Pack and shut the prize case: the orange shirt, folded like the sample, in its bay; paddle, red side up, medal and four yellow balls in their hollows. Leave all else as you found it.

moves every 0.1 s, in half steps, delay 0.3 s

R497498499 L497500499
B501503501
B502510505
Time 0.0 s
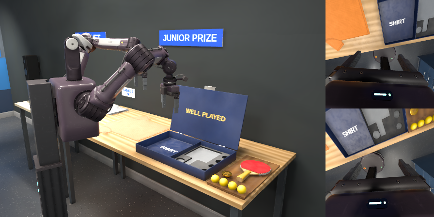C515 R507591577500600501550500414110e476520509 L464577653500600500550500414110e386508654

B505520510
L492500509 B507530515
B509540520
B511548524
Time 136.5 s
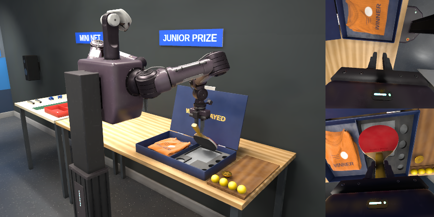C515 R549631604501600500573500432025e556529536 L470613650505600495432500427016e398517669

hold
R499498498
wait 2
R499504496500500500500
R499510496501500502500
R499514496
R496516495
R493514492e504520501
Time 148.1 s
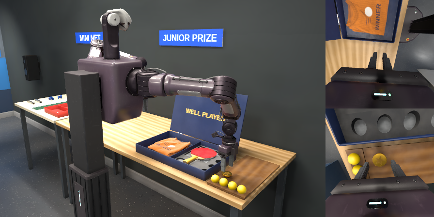C515 R578662552499600499569501573064e555549497 L470613650505600495432500427016e398517669

R497516499
R496514499
R496514499e499514503
R498510501e498516501
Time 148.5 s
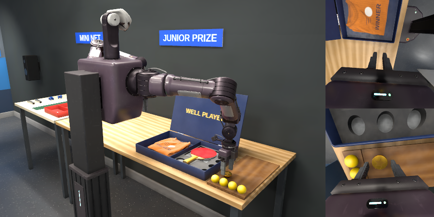C515 R579666552499600499569501573064e555551499 L470613650505600495432500427016e398517669

hold
R498500501
hold
hold
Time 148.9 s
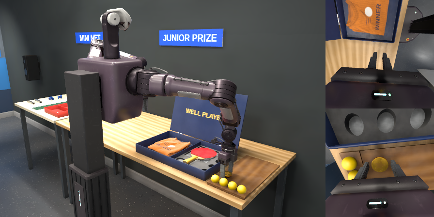C515 R578669552499600499569501573064e555553499 L470613650505600495432500427016e398517669

R497498499500500500496
hold
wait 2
R498498501499500498496
hold
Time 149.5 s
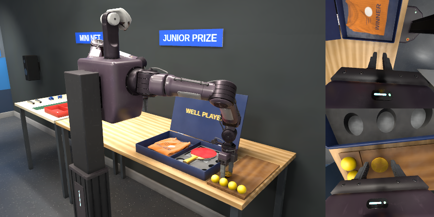C515 R578669552499600499569501573064e555553499 L470613650505600495432500427016e398517669

R496498499502500499496
R497496499
R497496499500500500496
R498498501
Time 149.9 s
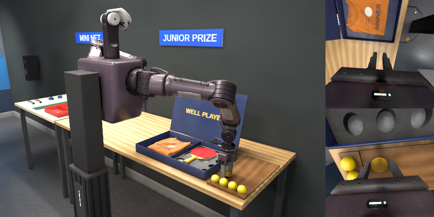C515 R578670552500600499569500573052e555553498 L470613650505600495432500427016e398517669

R498498501500500500496
R498498501
R498498501500500500496
hold
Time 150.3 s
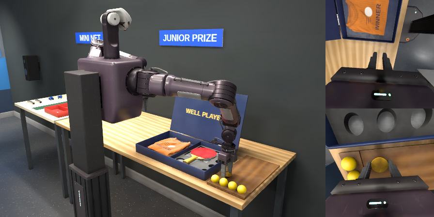C515 R578669552500600500569500573049e555553498 L470613650505600495432500427016e398517669

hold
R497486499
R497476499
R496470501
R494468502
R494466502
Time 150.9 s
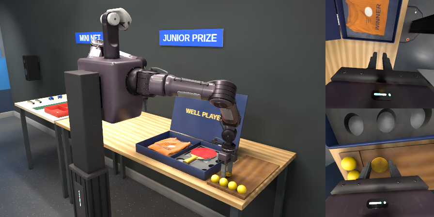C515 R578668552500600500569500573049e555553497 L470613650505600495432500427016e398517669

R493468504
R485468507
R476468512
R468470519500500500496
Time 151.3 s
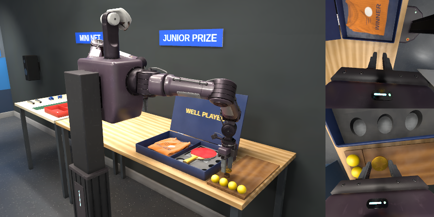C515 R578661553500600500569500573050e554551495 L470613650505600495432500427016e398517669

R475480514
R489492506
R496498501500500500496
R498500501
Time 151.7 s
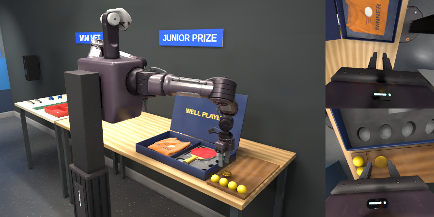C515 R573655556500600500569500573045e554549494 L470613650505600495432500427016e398517669

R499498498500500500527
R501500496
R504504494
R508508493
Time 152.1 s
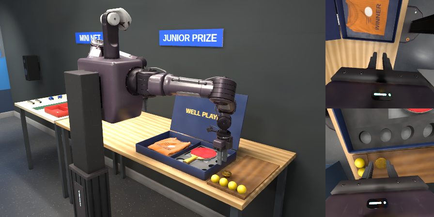C515 R573655556500600500569500572037e554550494 L470613650505600495432500427016e398517669

R510510493
R508510493
R508512493
R508514493
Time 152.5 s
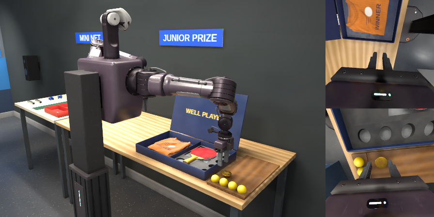C515 R574656555500600500569500572061e554550494 L470613650505600495432500427016e398517669

R506516494
R504516494
R501518497
R499518498
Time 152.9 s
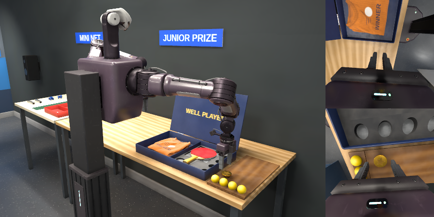C515 R577659554500600500569500572064e554551495 L470613650505600495432500427016e398517669

R499520498
R499520498
R497518499
R498514501
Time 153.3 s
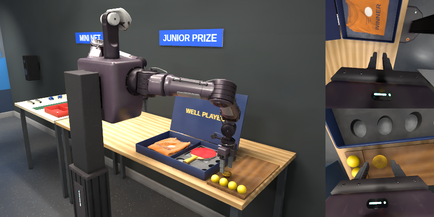C515 R578664553500600500569500572064e554552496 L470613650505600495432500427016e398517669

R497514499
R497514499
R498510501
hold
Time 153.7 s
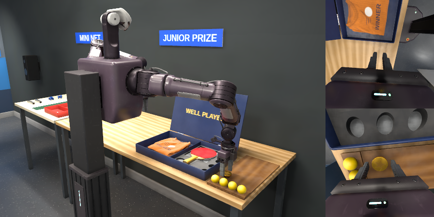C515 R578668553500600500569500572064e555554498 L470613650505600495432500427016e398517669

R496500499
hold
R497498499
hold
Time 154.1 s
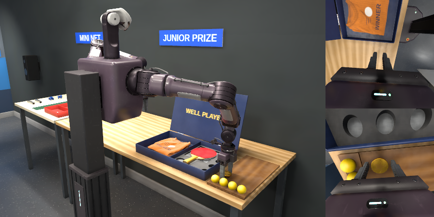C515 R578670553500600500569500572064e555555499 L470613650505600495432500427016e398517669

hold
R497498499500500500460
R497498499500500500460
R498498501500500500460
hold
R497498499499498498460
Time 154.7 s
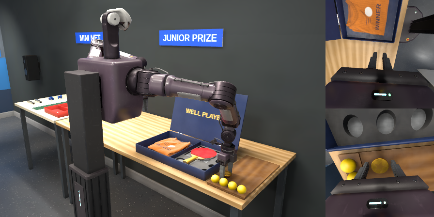C515 R578670553500600500569500572064e555555499 L470613650505600495432500427016e398517669

R497498499499500498490
R497498499500500500490
R497498499500500500490
hold
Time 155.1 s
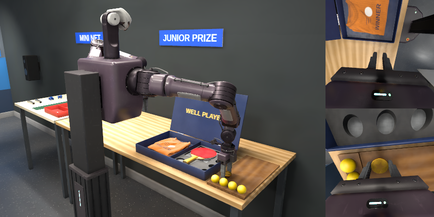C515 R578670553500600500569500573048e555555499 L470613650505600495432500427016e398517669

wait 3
R498494501
R498488501
R498484501
R497484499
R498482501
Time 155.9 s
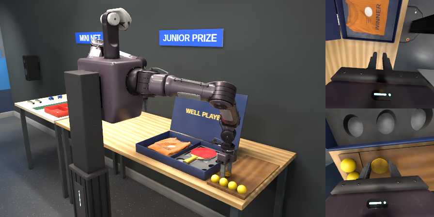C515 R578669553500600500569500573048e555554498 L470613650505600495432500427016e398517669

R498482501
R498484501
R498488501
R498492501
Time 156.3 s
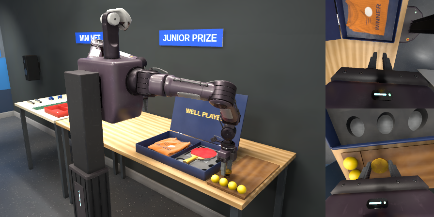C515 R578666553500600500569500573048e555553497 L470613650505600495432500427016e398517669

hold
hold
R496488499
R494476500
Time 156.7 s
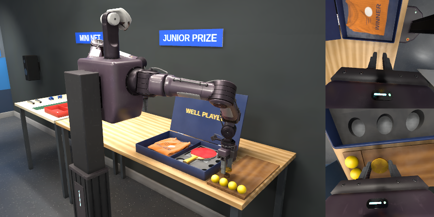C515 R578665553500600500569500573048e554553496 L470613650505600495432500427016e398517669

R492472502
R490474503
R489476504
R486476509
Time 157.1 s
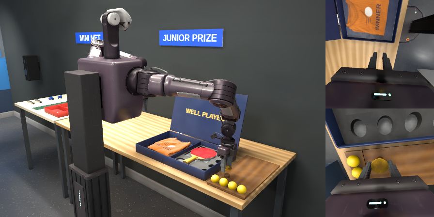C515 R577661553500600500569500573048e554552495 L470613650505600495432500427016e398517669

R479478513
R472480517
R467484521e506492513
R465488522
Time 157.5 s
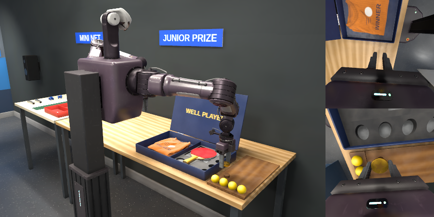C515 R574656555500600500569500573048e554551494 L470613650505600495432500427016e398517669

R465492522
R465496522
R463498522
R462498525
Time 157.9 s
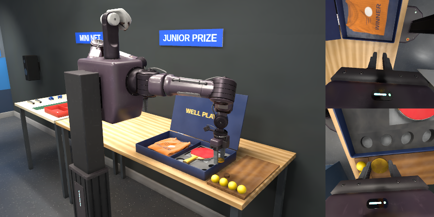C515 R567654560500600500569500573048e554550496 L470613650505600495432500427016e398517669

R464498524
R462498525
R459498524
R460498526
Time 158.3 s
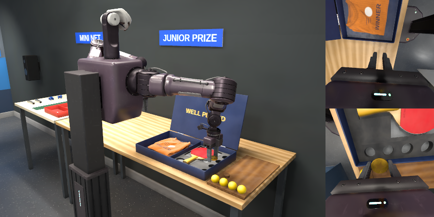C515 R560654565500600500569500573048e556551500 L470613650505600495432500427016e398517669

R460498526
R460498526e508500531
R460498526e507500535
R460498526e506502538
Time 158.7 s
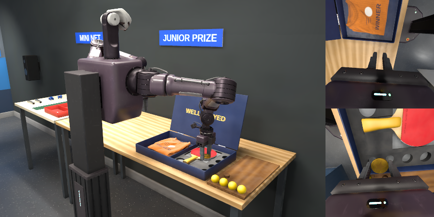C515 R552654571500600500569500573048e557552505 L470613650505600495432500427016e398517669

R460500526
R462500525
R461500523
R462498525
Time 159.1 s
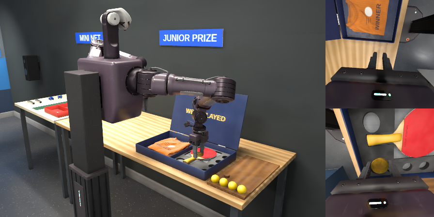C515 R543654577500600500569500573048e559552513 L470613650505600495432500427016e398517669

R464500524
R463502522
R463504522
R463506522
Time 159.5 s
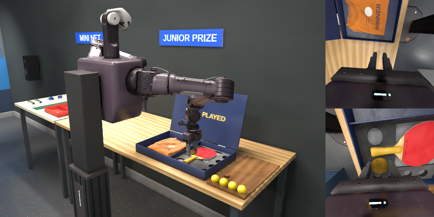C515 R535654583500600499569500573048e559554521 L470613650505600495432500427016e398517669

R467508521e498506539
R470508518e497502537
R476508516e497508528
R481510512e495514523
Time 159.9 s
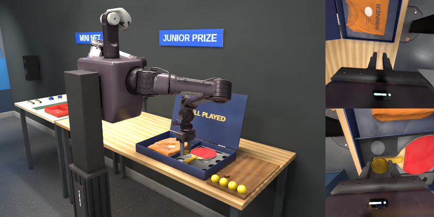C515 R528656588500600499569500573048e558556529 L470613650505600495432500427016e398517669

R485514507e495512518
R489518504e496512514
R492520502e495512512
R494520502e497510509
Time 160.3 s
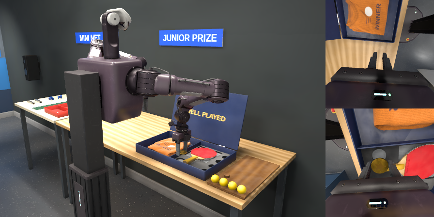C515 R523659591500600499569500573048e558558534 L470613650505600495432500427016e398517669

R496512499
R497502499502500499500
hold
R499498498
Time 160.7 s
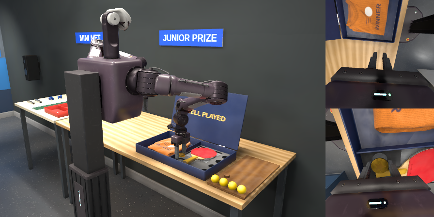C515 R522663592500600499569500573048e557560536 L470613650505600495432500427016e398517669

hold
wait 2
R501500497
hold
hold
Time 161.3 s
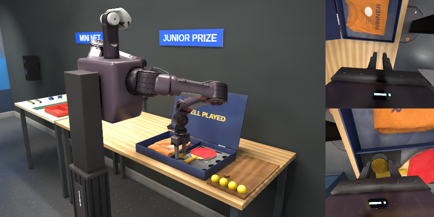C515 R522663592500600500569500573048e557560536 L470613650505600495432500427016e398517669

hold
R499500498
R499504498
R497508499
R497508499
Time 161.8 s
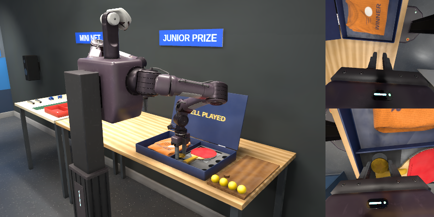C515 R523663592500600500569500573048e557561535 L470613650505600495432500427016e398517669

R499508498
R499510498
R497510499
R499510498
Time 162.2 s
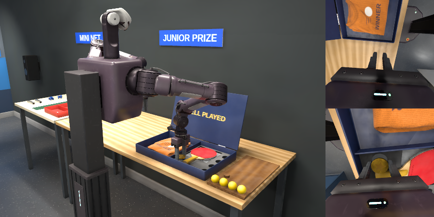C515 R523666592500600500569500573048e557562536 L470613650505600495432500427016e398517669

R499508498
R499506498
hold
hold
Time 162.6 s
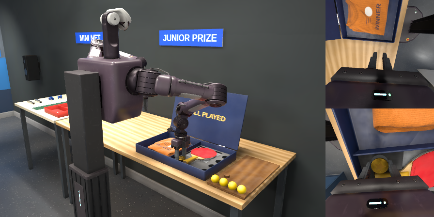C515 R523668592500600500569500573048e556563536 L470613650505600495432500427016e398517669

R499502498500500500510
R499502498500500500508
hold
hold
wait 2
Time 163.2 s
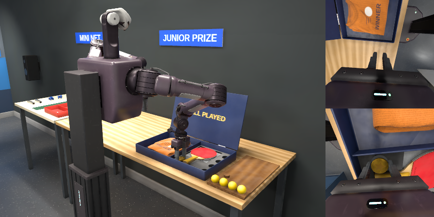C515 R523668592500600500569500573053e556563536 L470613650505600495432500427016e398517669

hold
hold
hold
hold
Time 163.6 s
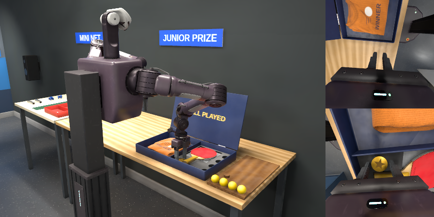C515 R523668592500600500569500573056e556563536 L470613650505600495432500427016e398517669

R497496497
R497492497
R499488498
R501486497500500500460
R503486495500500500460
R504490494500500500460
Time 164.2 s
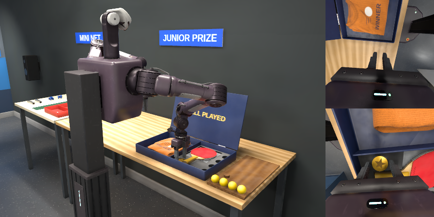C515 R523667592500600500569500573056e556563536 L470613650505600495432500427016e398517669

R505496496
R501498497500500500460
R501500496500500500465
hold
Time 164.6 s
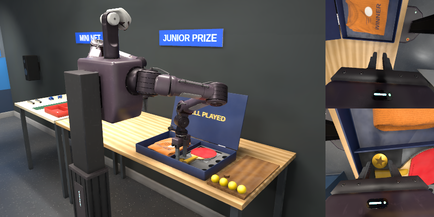C515 R524665591500600500569500573035e557561534 L470613650505600495432500427016e398517669

R501502496
hold
R501502497
R499502498
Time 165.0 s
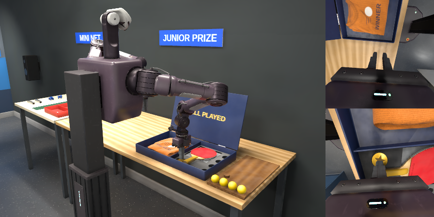C515 R524665590500600500569500573000e557561534 L470613650505600495432500427016e398517669

R499504498
R499504498
R499504498
R497504499
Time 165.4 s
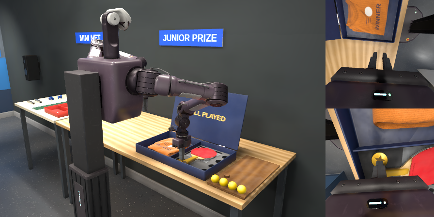C515 R524666590500600500569500573000e557562534 L470613650505600495432500427016e398517669

R497504499
R498506501
R496508501
R496510501
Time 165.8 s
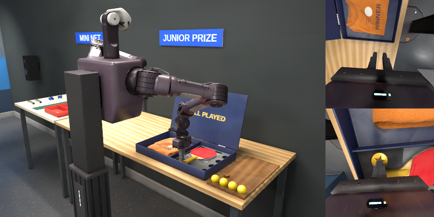C515 R524667590500600500569500573000e557562534 L470613650505600495432500427016e398517669

R496510501
R498504501
R497500499
hold
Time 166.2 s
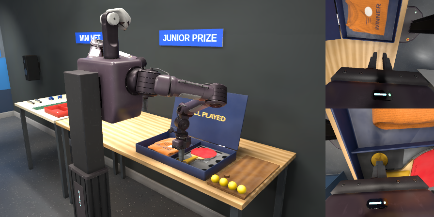C515 R524669591500600499569500573000e556563535 L470613650505600495432500427016e398517669

hold
hold
R499486498
R499474498
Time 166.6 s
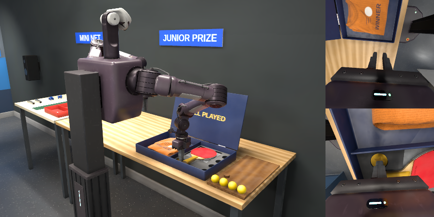C515 R524669591500600500569500573000e556563535 L470613650505600495432500427016e398517669

R499470498
R499470496e506478498
R501470496
R506472492500500500540
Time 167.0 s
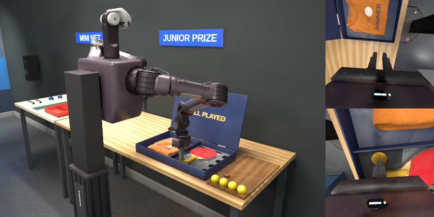C515 R524665591500600500569500573000e557561534 L470613650505600495432500427016e398517669

R511474482500500500540
R517474474500500500540
R524476465500500500540
R529482461500500500540
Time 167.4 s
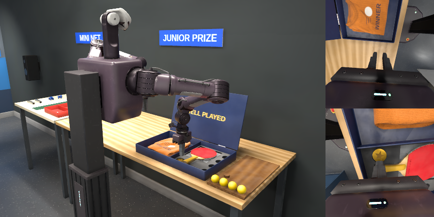C515 R525658589500600500569500573000e558557531 L470613650505600495432500427016e398517669

R528488462500500500540
R526494462500500500531
R528498462
R529498459
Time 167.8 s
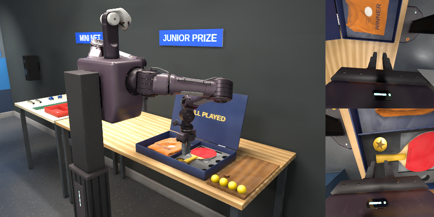C515 R531654581500600500569500573039e559554520 L470613650505600495432500427016e398517669

R528498457
R530498457
R530498457
R530498457
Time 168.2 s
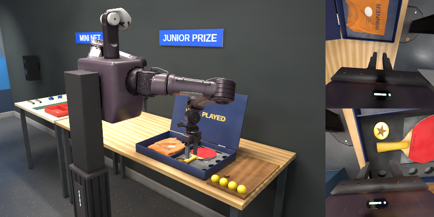C515 R537654572500600500569500573056e558553509 L470613650505600495432500427016e398517669

R532500456
R532500456
R530498457
R528498457
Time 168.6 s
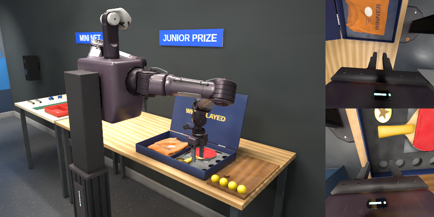C515 R545654563500600500569500573056e555552497 L470613650505600495432500427016e398517669

R528498457
R527498460
R526500462
R524502463
